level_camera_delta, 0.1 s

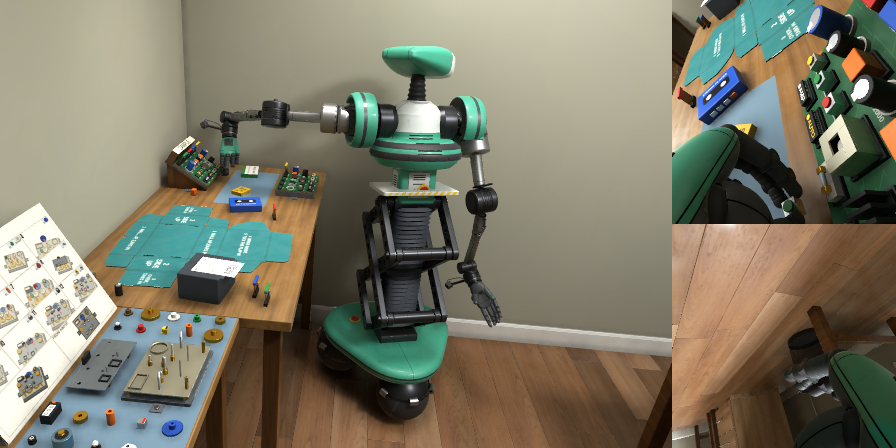R 649 1095 1711, -11 1 -99, 66 75 -7, 96, tips 15 -12 123, 21 106 124, 4 106 125, -13 107 122, -28 104 102. L -398 708 2037, 0 100 -1, -15 1 99, 9, tips 15 -32 124, 24 -56 126, 7 -57 125, -10 -40 60, -21 -39 55. Base. Camera 1546, 3 41 91, 100 -7 0

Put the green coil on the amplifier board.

R500500500t500500500i500500500m500500500r500500500l500500500 L500470500500500500491t501489496i499506498m500505498r500500498l500500498 B500500500
